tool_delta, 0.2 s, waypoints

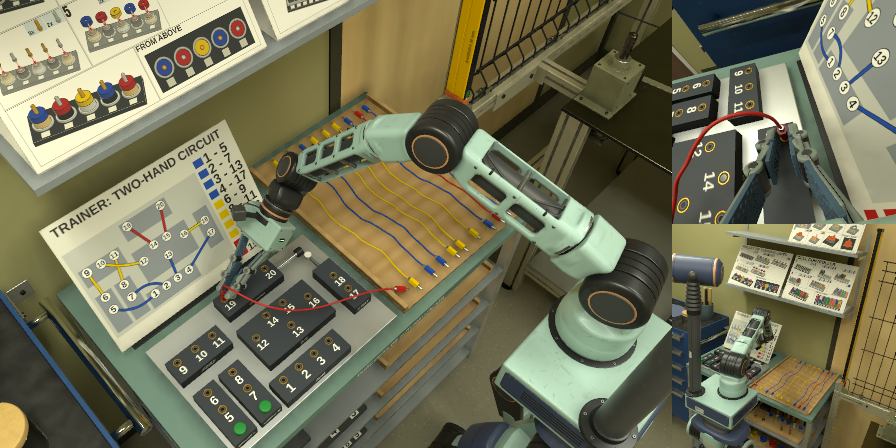R -206 1136 701, -51 70 -50, -71 -2 70, 13. Base. Camera 1208, 1 80 61, 100 -1 0

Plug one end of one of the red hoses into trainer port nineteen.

R490500510500498500487 B500500500
